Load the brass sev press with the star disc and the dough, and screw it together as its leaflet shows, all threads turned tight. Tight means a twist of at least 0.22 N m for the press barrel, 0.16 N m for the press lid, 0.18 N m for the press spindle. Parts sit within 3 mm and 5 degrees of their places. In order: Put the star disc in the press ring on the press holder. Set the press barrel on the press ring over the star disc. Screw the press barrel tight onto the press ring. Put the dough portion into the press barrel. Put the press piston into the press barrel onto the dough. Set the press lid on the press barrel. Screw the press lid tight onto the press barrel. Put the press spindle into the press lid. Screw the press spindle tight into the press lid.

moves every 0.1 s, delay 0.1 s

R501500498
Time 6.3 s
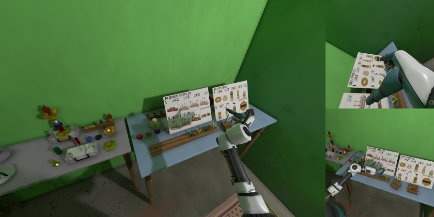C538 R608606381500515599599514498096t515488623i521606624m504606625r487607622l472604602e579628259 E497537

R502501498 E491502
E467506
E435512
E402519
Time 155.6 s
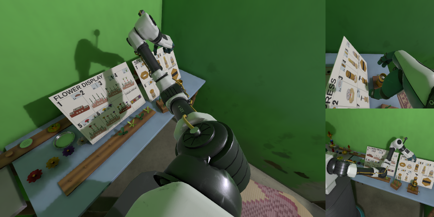C549 R503577427492590543590488541071t515504624i524589626m506589625r490540566l479539560e518587341 E444547

hold
hold
B500501507
B501502519
B502503532
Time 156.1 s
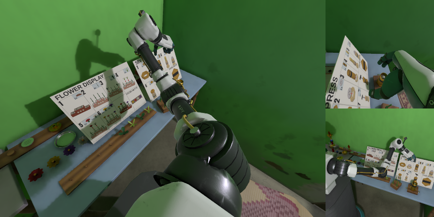C549 R503577427492590543590489541071t515504624i524589626m506590625r490540566l479539560e519587340 E444547

B502504544
B503505555
B503505563
B503506571
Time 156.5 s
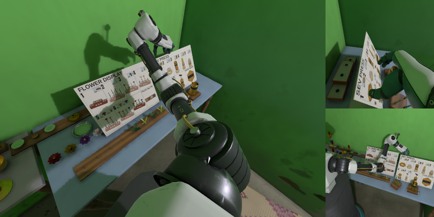C549 R503577427492590543590489541071t515504624i524589626m506590625r490540566l479539560e521587340 E444547

B503507574
B502507577
B501507575
B502507570
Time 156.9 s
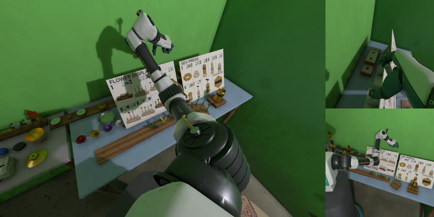C549 R501578426492590542591489541071t515504624i524589626m506590625r490540566l479539560e512588337 E444547

R496497495 B504506564
B504505555
B503503544
B502502533
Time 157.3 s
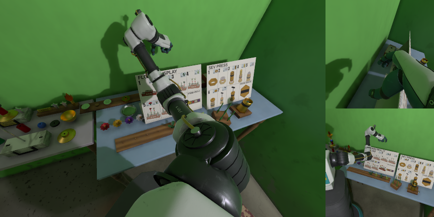C549 R500577425492590543591489541071t515504624i524589626m506590625r490540566l479539560e514588338 E444547

B501501520
hold
hold
hold
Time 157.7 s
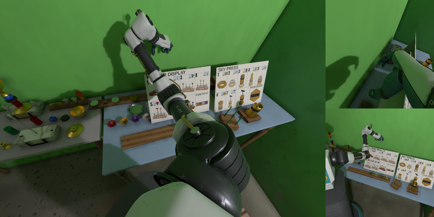C549 R500577425492590543591489541071t515504624i524589626m506590625r490540566l479539560e511588338 E444547

hold
hold
R489510495500499500500
R478520494499497499500
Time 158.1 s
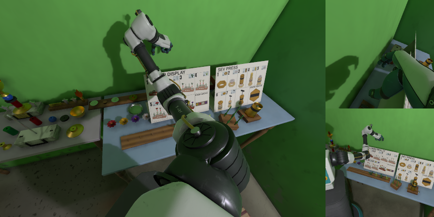C549 R499577425492590543591489541071t515504624i524589626m506590625r490540566l479539560e511588338 E444547

R467530493498495499500
R461535492498495499500
R458539490497494499500
R457542489496493498500
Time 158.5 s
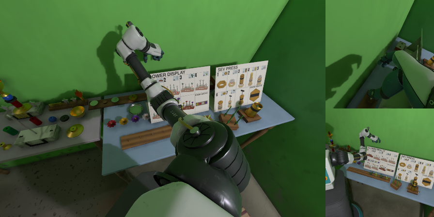C549 R485590423490591540588489547071t515504624i524589626m506590625r490540566l479539560e504593334 E444547

R459542489495492496500
R461545488494490495500
R464547486493488495500
R468549484491486494500
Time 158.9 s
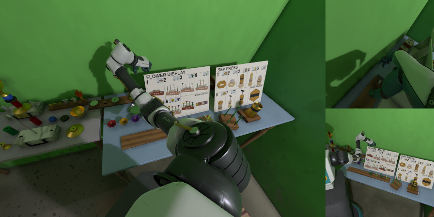C549 R469608419491595531581488558071t515504624i524589626m506590625r490540566l479539560e494599326 E444547

R473549484490484493500
R478549483489482493500
R483546484489481494500
R487540486490482495500
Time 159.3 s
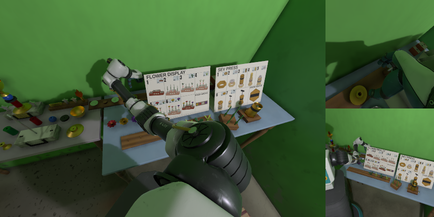C549 R458628413495599515564492576071t515504624i524589626m506590625r490540566l479539560e489604320 E444547

R490533488491485496500
R492526490492488496500
R495515493495493498500
R498507495497496499500
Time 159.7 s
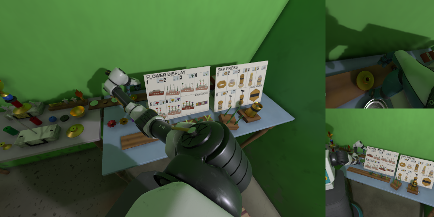C549 R454640409499600503549498587071t515504624i524589626m506590625r490540566l479539560e489606317 E444547

R500502496
hold
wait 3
R500499498
hold
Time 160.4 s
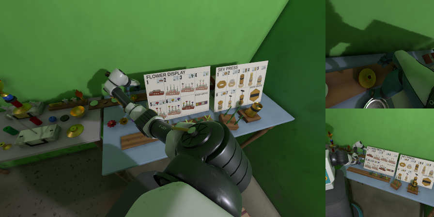C549 R453642408500600500546500589071t515504624i524589626m506590625r490540566l479539560e488606317 E444547

R500499498
hold
hold
hold
R498508498
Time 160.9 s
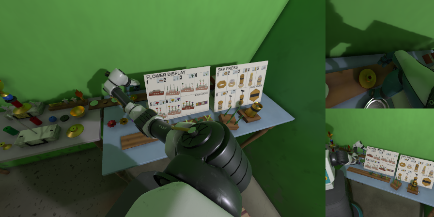C549 R453642408500600500546500589071t515504624i524589626m506590625r490540566l479539560e488606317 E444547

R496516499
R496521499
R499520498
R501516497
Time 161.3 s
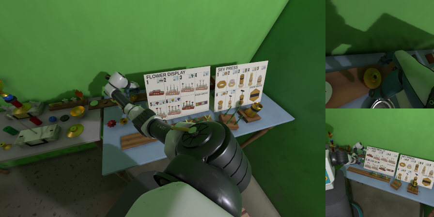C549 R451649409500600500546500589071t515504624i524589626m506590625r490540566l479539560e486605317 E444547

R502512496
R502506497
R502503497
hold
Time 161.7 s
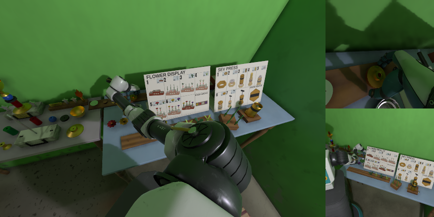C549 R451654409500600500546500589071t515504624i524589626m506590625r490540566l479539560e486605316 E444547

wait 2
Rt500505500i500496500m500495500
hold
Rt500505500i500496500m500495500
Rt500504500i500496500m500495500
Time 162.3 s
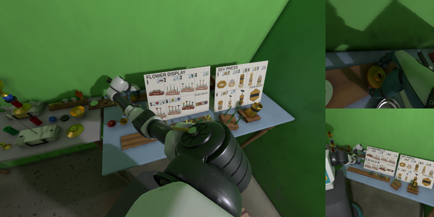C549 R452654409500600500546500589064t515507624i524586626m506586625r490540566l479539560e486605316 E444547

Rt500504500i500496500m500495500
Rt500504500i500496500m500495500
Rt500499500i500495500m500495500
Ri500495500m500500499
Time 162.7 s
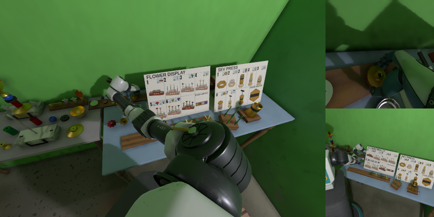C549 R452654409500600500546500589056t515510624i523582626m506581626r490540566l479539560e486605316 E444547

Rt500503500i500499500m500498500
Rt501513499i500498499m500496499r500500498l500500498
Rt501521498i499494499m500491498r500500497l501500497
Rt501522497i499491499m500490498
R501492497501499500500t501522497i499489499m500488497r500500497l501501497
R500478497502498501500r500500497
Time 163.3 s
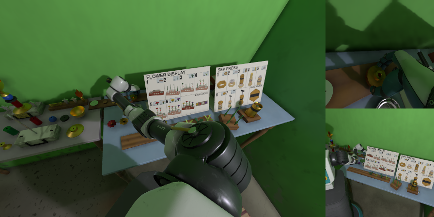C549 R451654409500600500546500589053t515512624i524580625m506579625r490540563l479539557e486605316 E444547

R498464496505494502500l500500498
R496454494508488504500r500500497l500500498
R493449492511482505500
R490444491515477505500r500501497l500501498
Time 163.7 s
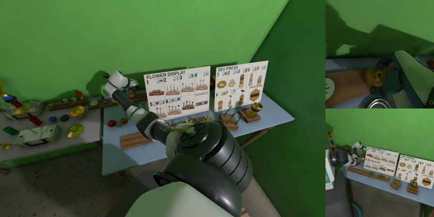C549 R450639408496600507535495593052t515512624i524579625m506579625r490540560l479540554e490609315 E444547

R488442489517473504500
R487442488517471502500
R487441488515471500500r500501498l500501499
R487442488513472498500
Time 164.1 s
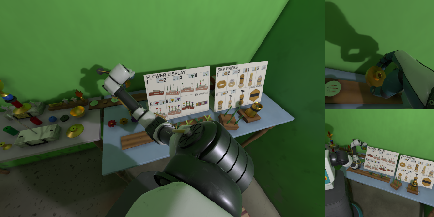C549 R445616405485595526499473596052t515512624i524579625m506579625r490541558l479540552e499614314 E444547

R488441489511473497500
R488442489509475496500r499502499l500501499
R489446489507477495500
R490451489506479494500
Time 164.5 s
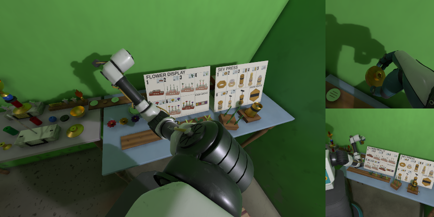C549 R440593402479592533465461585052t515512624i524579625m506579625r490543556l478542551e502611319 E444547

R492457490506481495500
R494464491506483496500
R495472492505487497500
R498485494502493498500
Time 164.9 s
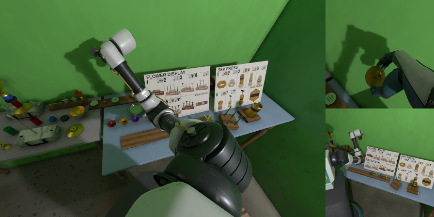C549 R437576399477591535442458569052t515512624i524579625m506579625r490543556l478542551e500603326 E444547

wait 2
R499500498
hold
B500500499
B500498494
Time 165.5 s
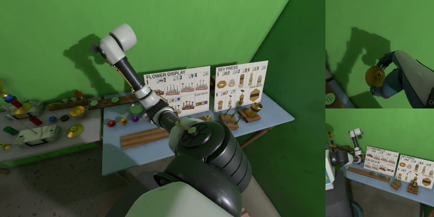C549 R436574399476591535439458567052t515512624i524579625m506579625r490543556l478542551e499601327 E444547

B499494485
B498491474
B497488465
B496485457
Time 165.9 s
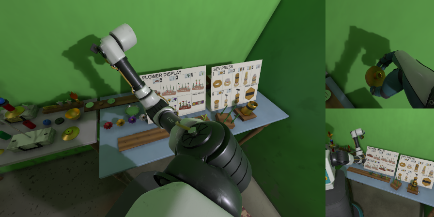C549 R437574399477591535439458567052t515512624i524579625m506579625r490543556l478542551e501601328 E444547

B495483449
B495481442
B494478435
B494476430
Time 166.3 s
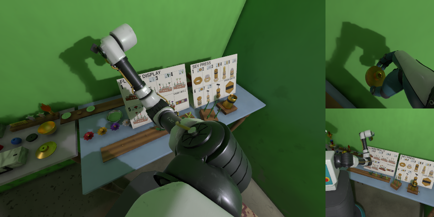C549 R436574399476591535439458567052t515512624i524579625m506579625r490543556l478542551e500601328 E444547

B493475425
B492475424
R509498500501500501500 B492473420
B492472419
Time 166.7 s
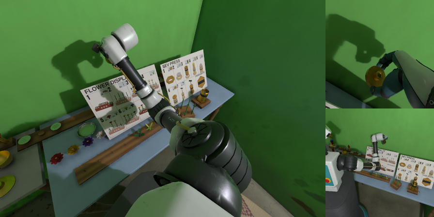C549 R439574400477591535438459567052t515512624i524579625m506579625r490543556l478542551e508600331 E444547

B492472419
B492473418
B493475423
Rt503522497 B494475425
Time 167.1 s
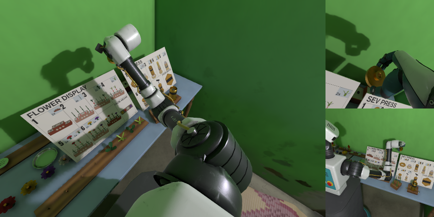C549 R440574400476590535439458567052t515512624i524579625m506578625r490543556l478542551e513600331 E444547

B494477430
B494479436
B495480442
B493482447
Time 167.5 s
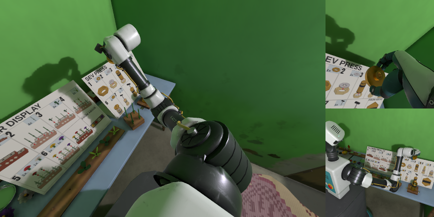C549 R440573401476590536439457566052t516512625i524579625m506578625r490543556l478542551e509600333 E444547

Rt500522497m500490498 B493485456
B496488465
B499491476
B501495486
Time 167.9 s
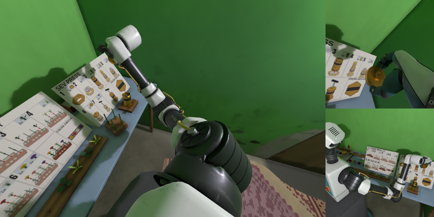C548 R440574405476590535439458567052t516512625i524579625m506578625r490543556l478542551e509600337 E444547

hold
R501500500
hold
hold
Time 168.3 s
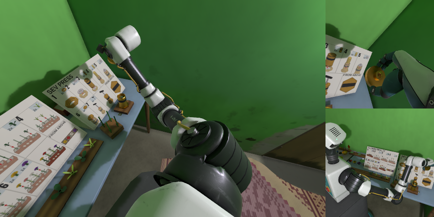C548 R439574405476590536438458566052t516512625i524579625m506578625r490543556l478542551e509600336 E444547

hold
hold
hold
hold
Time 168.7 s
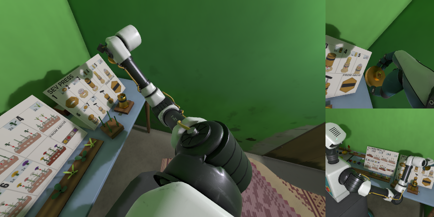C548 R440574405476590536439458566052t516512625i524579625m506578625r490543556l478542551e510600337 E444547

R502503500
R503509500e484509495
R503515500e484516497
R503516501e483517498
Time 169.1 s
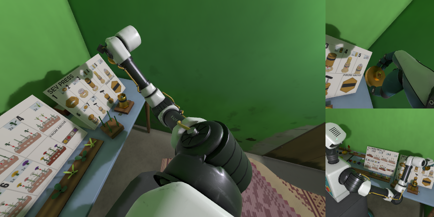C548 R440574405476590536439457566052t516512625i524579625m506578625r490543556l478542551e510600337 E444547

R503506501
hold
hold
hold
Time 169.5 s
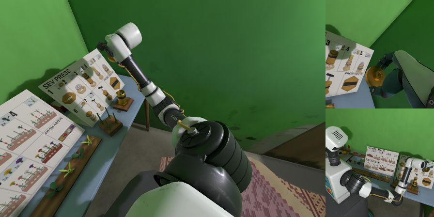C549 R441574404476590536439458567052t516512625i524579625m506578625r490543556l478542551e512600336 E444547

hold
hold
R501513498500492495500
R500526495501483489500
